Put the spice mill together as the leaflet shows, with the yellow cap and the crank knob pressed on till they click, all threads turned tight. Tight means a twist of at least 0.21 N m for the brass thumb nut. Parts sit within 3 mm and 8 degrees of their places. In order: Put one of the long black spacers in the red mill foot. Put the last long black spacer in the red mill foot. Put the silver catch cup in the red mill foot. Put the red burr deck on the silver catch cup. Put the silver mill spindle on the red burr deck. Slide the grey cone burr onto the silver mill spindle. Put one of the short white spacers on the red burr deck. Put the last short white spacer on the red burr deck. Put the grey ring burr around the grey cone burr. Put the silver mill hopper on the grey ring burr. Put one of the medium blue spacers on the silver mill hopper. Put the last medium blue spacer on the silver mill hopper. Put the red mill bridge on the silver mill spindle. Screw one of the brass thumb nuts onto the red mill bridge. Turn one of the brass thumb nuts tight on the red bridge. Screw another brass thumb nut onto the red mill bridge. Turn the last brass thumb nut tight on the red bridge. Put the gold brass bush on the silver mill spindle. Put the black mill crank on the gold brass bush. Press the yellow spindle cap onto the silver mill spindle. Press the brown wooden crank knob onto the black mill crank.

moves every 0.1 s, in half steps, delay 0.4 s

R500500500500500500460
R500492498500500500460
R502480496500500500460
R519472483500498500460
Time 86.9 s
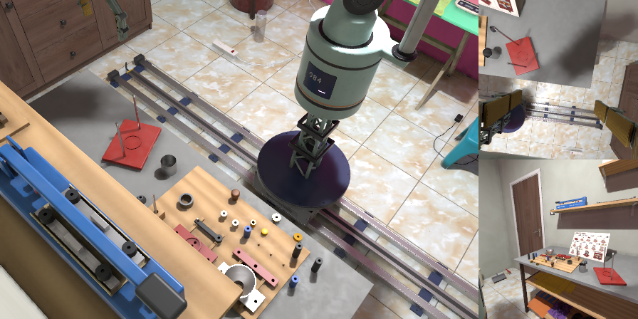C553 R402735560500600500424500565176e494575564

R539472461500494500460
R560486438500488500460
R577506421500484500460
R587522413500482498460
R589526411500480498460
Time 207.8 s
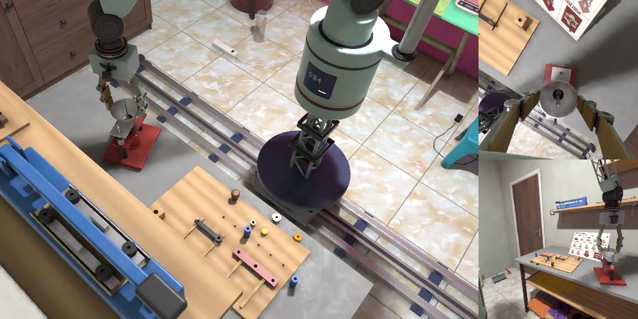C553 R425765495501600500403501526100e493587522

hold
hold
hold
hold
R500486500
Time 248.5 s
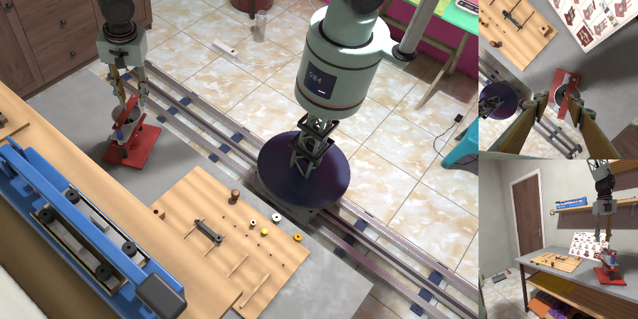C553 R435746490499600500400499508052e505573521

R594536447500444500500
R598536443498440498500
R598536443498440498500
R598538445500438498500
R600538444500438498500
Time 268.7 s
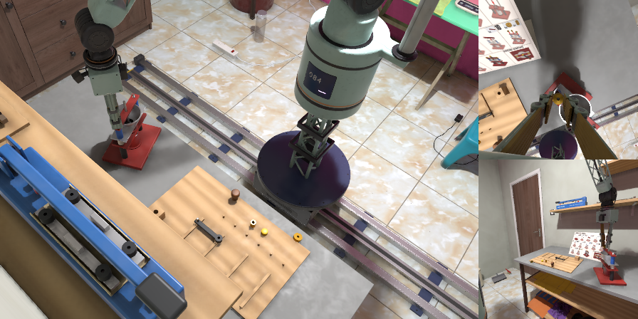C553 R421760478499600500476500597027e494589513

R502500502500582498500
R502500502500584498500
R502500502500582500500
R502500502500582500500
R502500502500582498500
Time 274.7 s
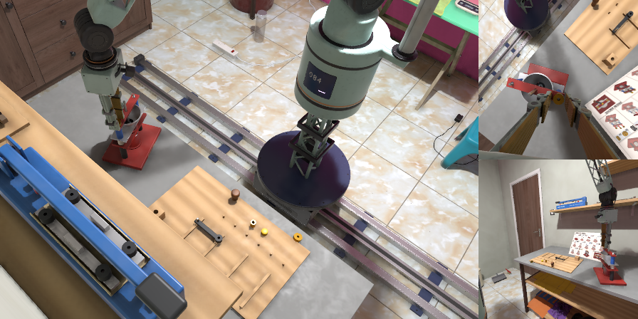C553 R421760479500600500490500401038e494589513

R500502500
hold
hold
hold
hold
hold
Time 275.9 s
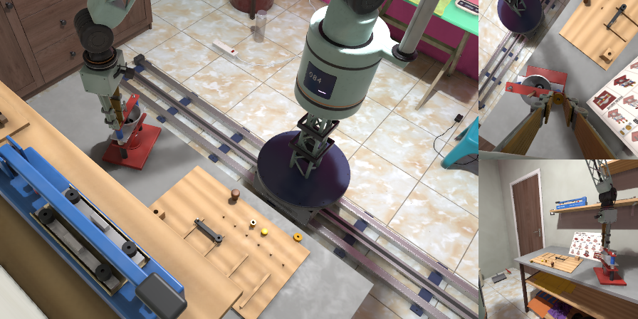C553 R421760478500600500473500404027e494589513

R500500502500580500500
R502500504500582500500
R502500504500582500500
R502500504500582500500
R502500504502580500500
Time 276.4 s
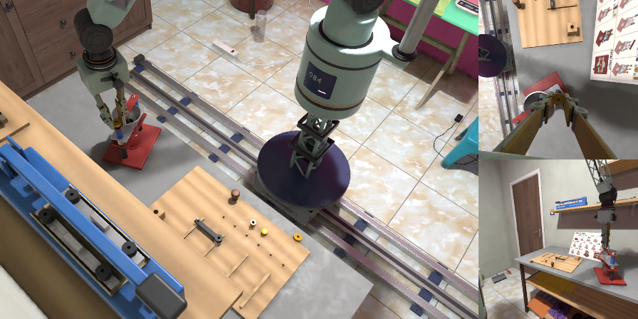C553 R421760478500600500414500448027e494589513

R502500504502582500500
R502500504502582498500
R502500504500580498500
R502500504500580500500
R502500504500582500500
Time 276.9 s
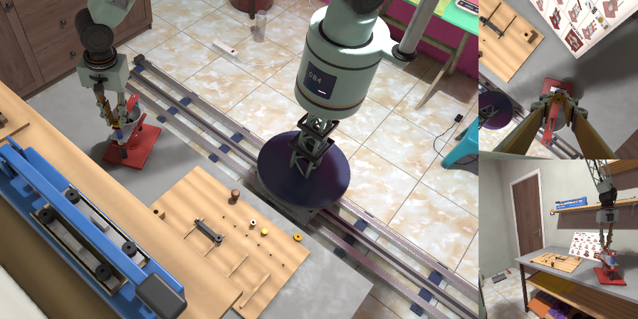C553 R421760478500600500402500521027e494589513

R502500504502582498500
R502500504502582498500
R502500504500582498500
R502500504500582500500
R502500502500582500500
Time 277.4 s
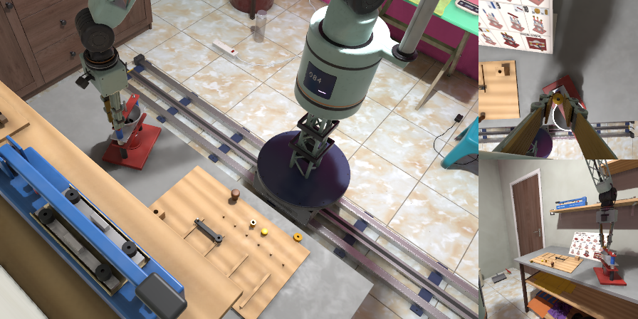C553 R421760478499600500443500582027e494589513

R502500502500580500500
R502500502500580500500
R502500502500582500500
R502500502500582500500
R502500502500582500500
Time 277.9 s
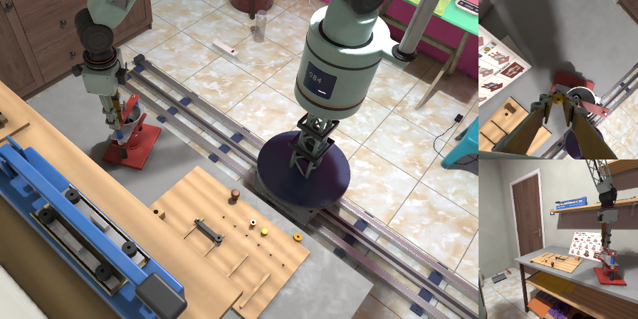C553 R421760478500600500515500599027e494589513

R502500502500582500500
R502500502500582500500
R502500502500580500500
R502498502500580500500
R502498502500582500500
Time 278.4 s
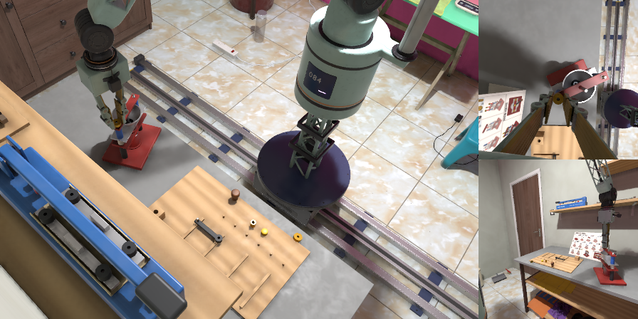C553 R421760479500600500579500562027e494589513

R502498502500582500500
R502498502500582500500
R502498502500582500500
R500498502500582500500
R500498502500580500511
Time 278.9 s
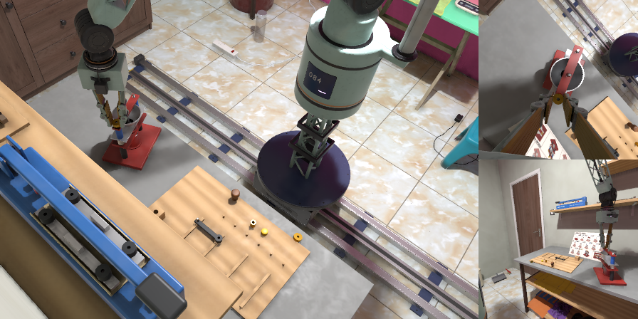C553 R421760479500600500600500491027e494589513

R500498502500560500500
R500498502500528500500
hold
hold
R500500500500480500500
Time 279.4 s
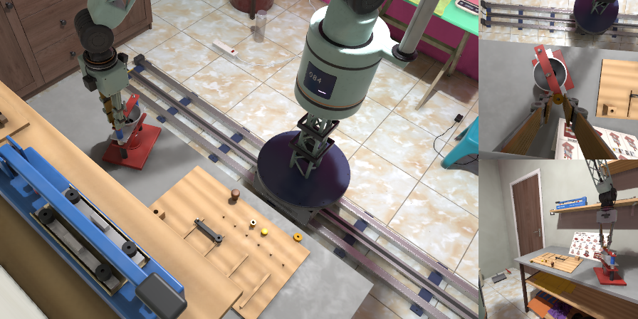C553 R421760479500600500568500427027e494589513

R502500500500446500500
R500500500500426500500
R500500500500420500500
R500500500500420500500
R500500500500420500500
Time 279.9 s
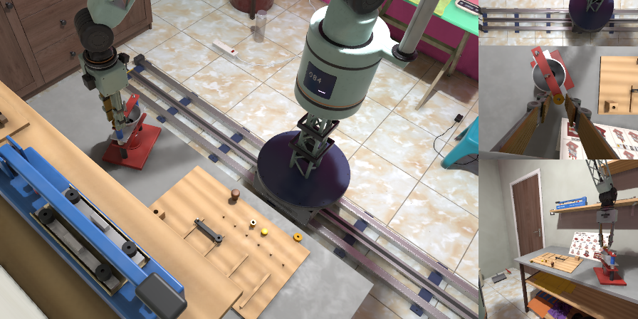C553 R421760479500600500571500430038e494589513

R500500500500420500500
R500500500500420498500
R500500500500420498500
R500502500500420500500
R500502500500420500500
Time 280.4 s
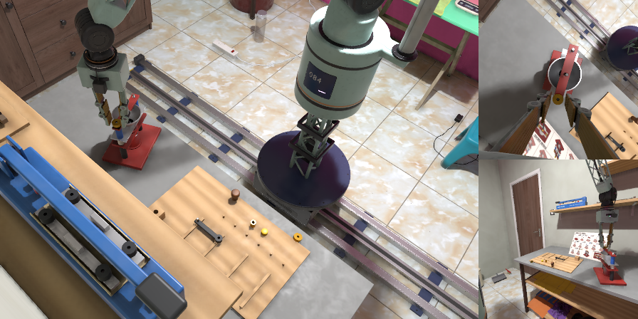C553 R421760479500600500600500497038e494589513

R500500500500420500500
R500500500500420500500
R500498500500420500500
R500498500500420500500
R500500500500422500500
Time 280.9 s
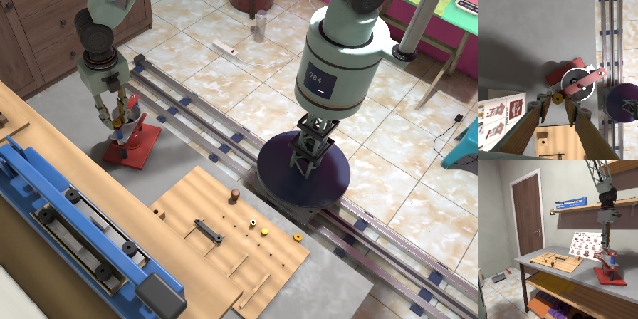C553 R421760479500600500574500567038e494589513

R500502500500420500500
R500500500500420500500
R500500500500420500500
R500500500500420500500
R500500500500420500500
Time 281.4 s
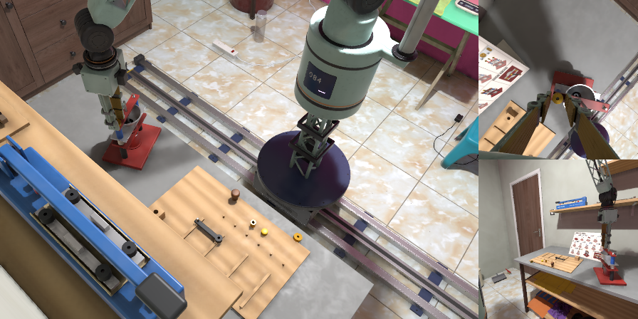C553 R421760479500600500509500600038e494589513

R500500500500420500500
R500500500500420500500
R500500500500422500500
R500500500500422500500
R500500500500420500500
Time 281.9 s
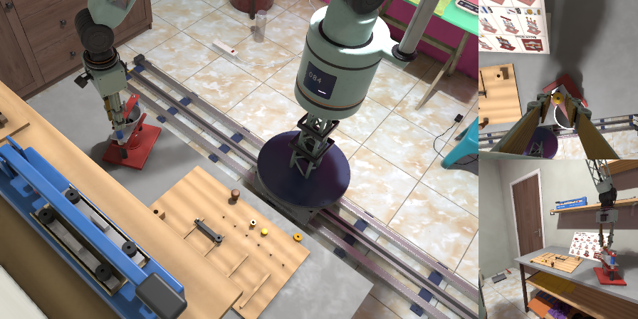C553 R421760479500600500432500573038e494589513

R500500500500420500500
R500500500500420500500
R500500500500420500500
R500500500500420500500
R500500500500420500500
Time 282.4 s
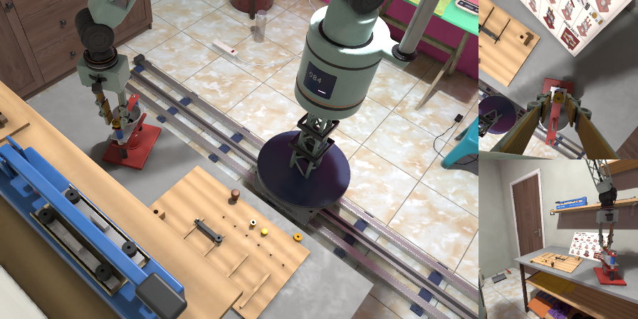C553 R421760479500600500401500514038e494589513

R500500500500420500500
R500500500500420500500
R500500500500422500500
R500500500500420500500
R500500500500420500500
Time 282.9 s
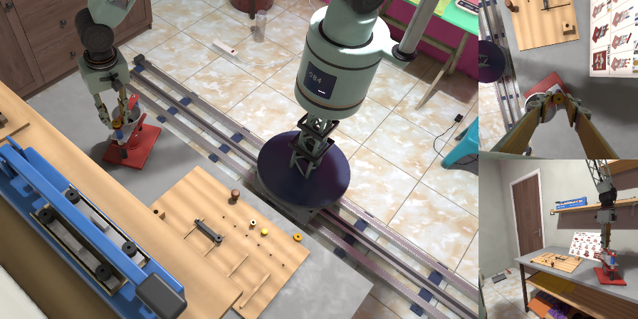C553 R421760479500600500418500442038e494589513

R500500500500430500500
R500498500500460500500
R500500500
hold
R500500500500502500479
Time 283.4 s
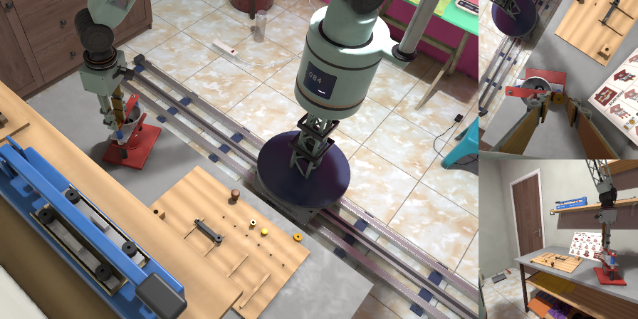C553 R421760479500600500485500401038e494589513

R500500500
hold
hold
hold
hold
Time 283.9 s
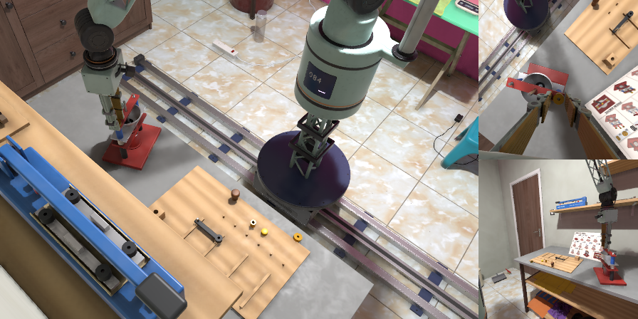C553 R421760479500600500490500401038e494589513

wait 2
R500500502500534500500
R500500502500568500500
R500500502500580500500
R500500502500580500500
R500500502500582500500
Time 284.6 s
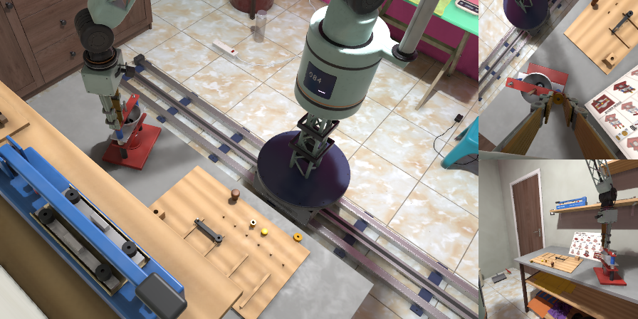C553 R421760478500600500489500401027e494589513

R500500502500582500500
R500500504500580500500
R500500504500580500500
R502500504500582500500
R502500502500582500500
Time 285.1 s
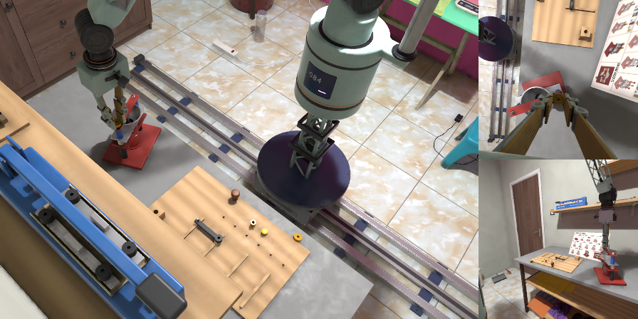C553 R421760478500600500428500430027e494589513

R502500502500582498500
R502500504500582498500
R502500504500582498500
R502500504502582498500
R502500504502580498500
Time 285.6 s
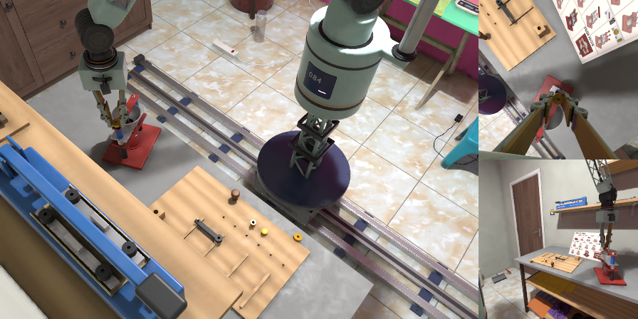C553 R421760478500600500400500498027e494589513

R502500502500580500500
R502500504500582500500
R502500504500582498500
R502500502500582498500
R502500502500582498500
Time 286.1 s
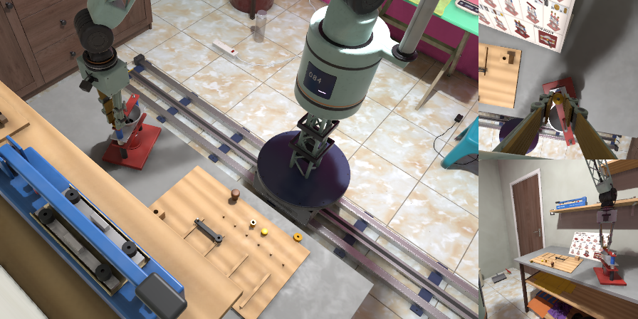C553 R421760478500600500426500567027e494590513

R502500502500582500500
R502500504500582500500
R502500502500582500500
R502500502500580498500
R502500502500580498500
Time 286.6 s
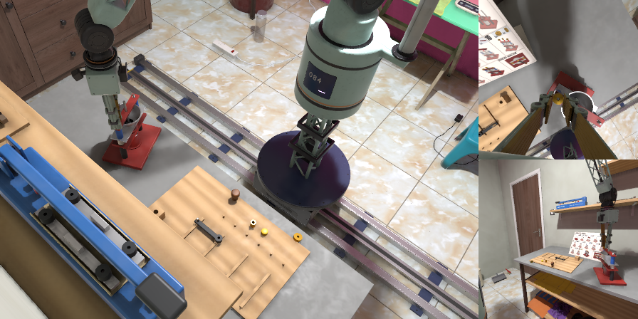C553 R421760478500600500492500600027e494589513

R502500502500582498500
R502500502500582498500
R502500502500582498500
R502500502500582500500
R502500502500580500500
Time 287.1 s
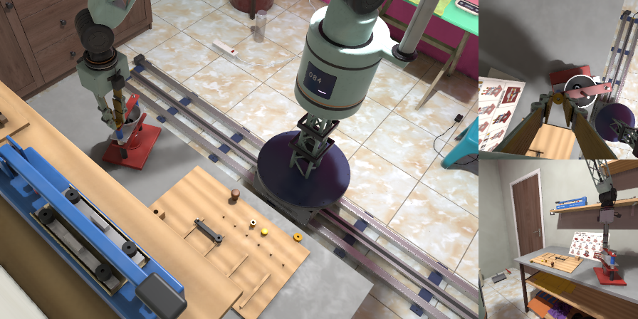C553 R421760479500600500563500578027e494589513

R502500502500582498500
R502500502500582498500
R502500502500582500500
R502500502500580500500
R502500502500580498500
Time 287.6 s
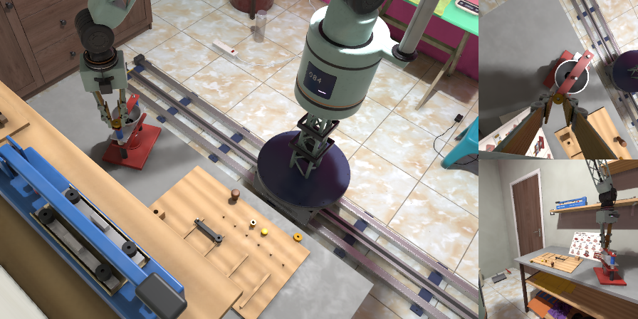C553 R421761479500600500599500514027e494589513

R500498502500582498511
R500498502500562498500
R502498502500528500500
hold
R500500500
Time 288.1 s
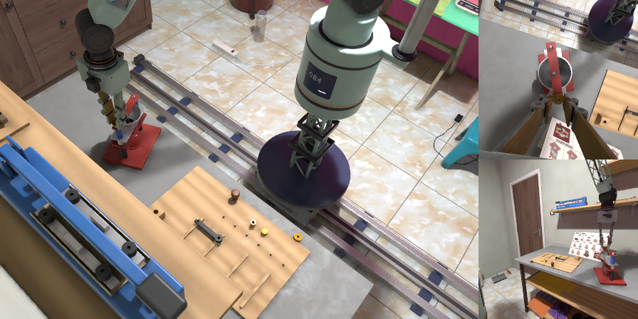C553 R421761479500600500582500443027e494589513

R498502500500480500500
R500502500500446500500
R500500500500426500500
R500498500500420500500
R500500500500418500500
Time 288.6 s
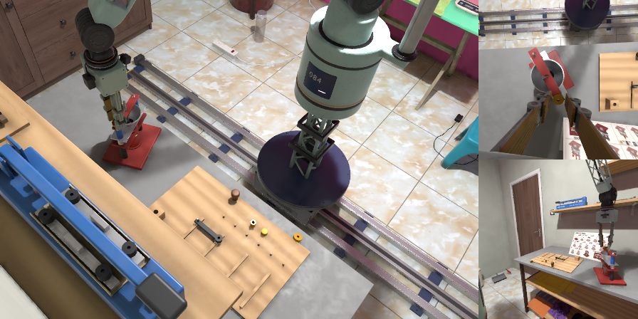C553 R421760479500600500564500423038e494589513

R500500500500420500500
R500500500500420500500
R500500500500420500500
R500500500500420500500
R500500500500420500500
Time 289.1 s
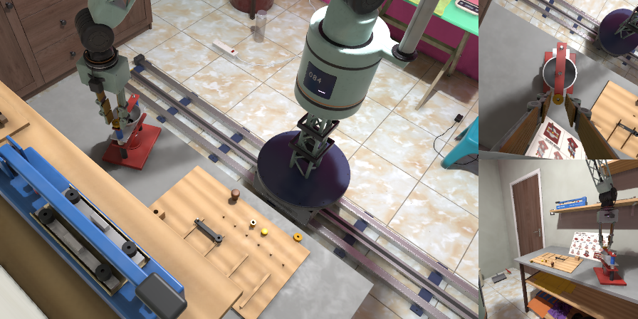C553 R421760479500600500597500475038e494589513

R500500500500420500500
R500500500500420500500
R500500500500420500500
R500500500500420500500
R500500500500420500500
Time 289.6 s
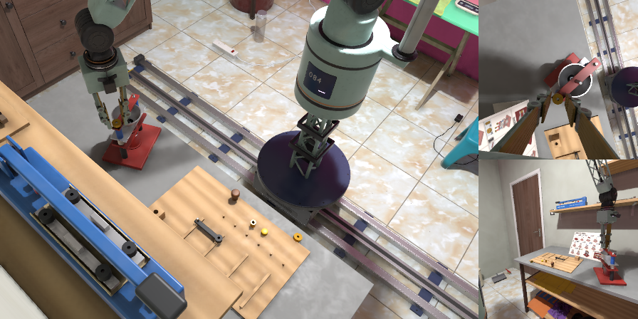C553 R421760479500600500588500548038e494589513

R500500500500422500500
R500500500500422500500
R500498500500420500500
R500500500500420500500
R500502500500420500500
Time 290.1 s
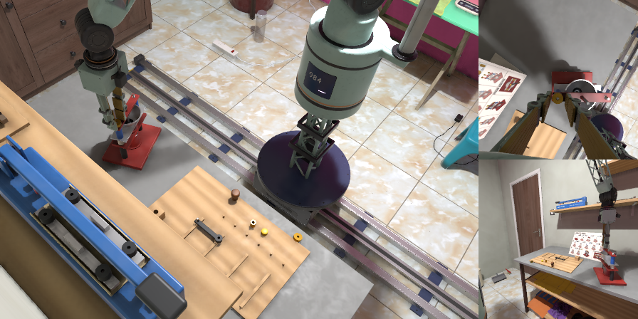C553 R421760479500600500530500595038e494589513

R500500500500420500500
R500500500500420500500
R500500500500420500500
R500500500500420500500
R500500500500420500500
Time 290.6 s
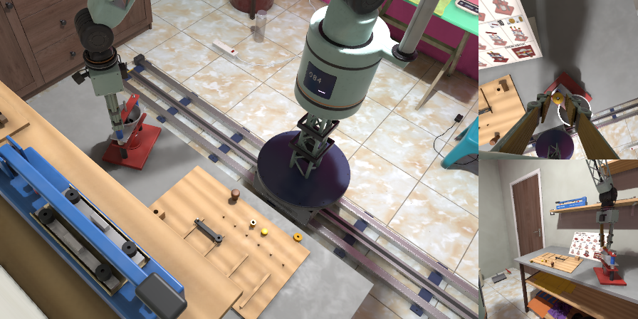C553 R421760479500600500457500590038e494589513

R500500500500420500500
R500500500500420500500
R500500500500420500500
R500500500500420500500
R500500500500420500500
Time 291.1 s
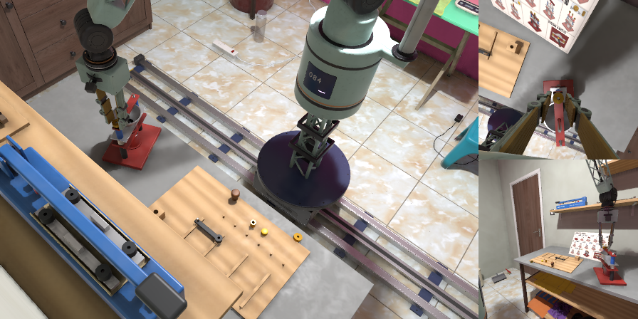C553 R421760479500600500407500536038e494590513

R500500500500422500500
R500500500500420500500
R500500500498420500500
R500500500498420500500
R500500502500422500500
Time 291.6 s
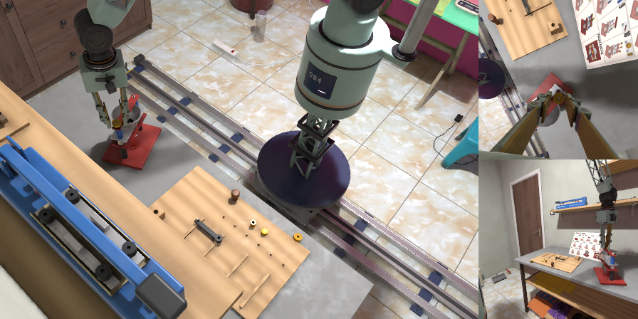C553 R421760479500600500407500462038e494590513

R500500500500420500500
R500500500500430500500
R500500500500460500500
hold
hold
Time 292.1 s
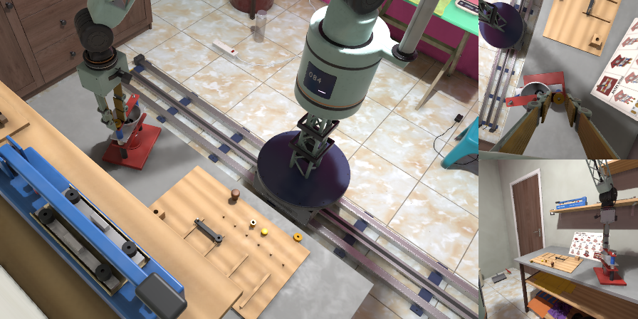C553 R421760479500600500458500409038e494590513

R500500500500500500479
hold
R500502500
R500502502500502500500
hold
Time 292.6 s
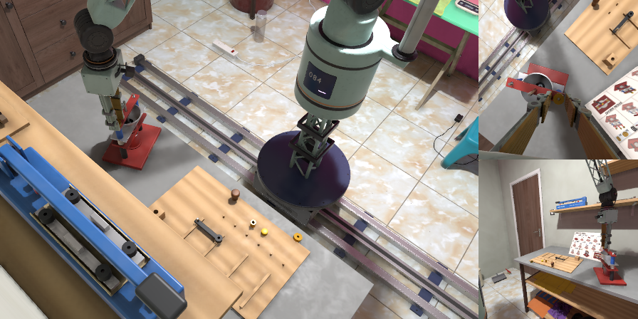C553 R421761479500600500490500401038e494590513

hold
R500502502500534500500
R500502502500568500500
R500502502500582500500
R500502502500582500500
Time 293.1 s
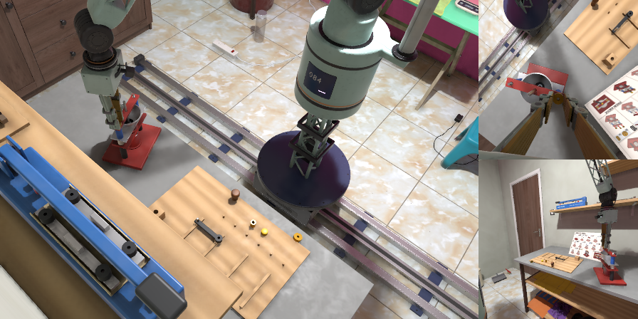C553 R421760478500600500489500401027e494590513

R500502502500582500500
R500502504500582500500
R500502504500582500500
R500500504500582500500
R502500502502582500500
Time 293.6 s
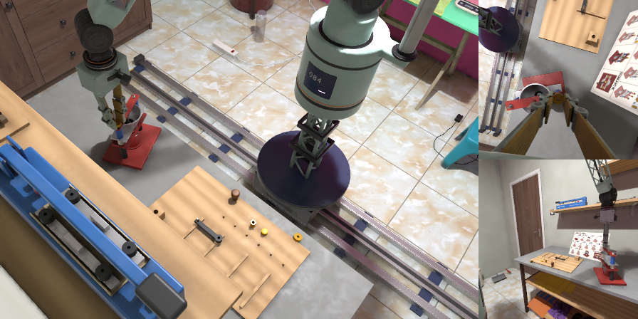C553 R421760478500600500439500421027e494590513

R502500502502582500500
R502500504500582500500
R502500504500582498500
R502500504500582498500
R502500504502582498500
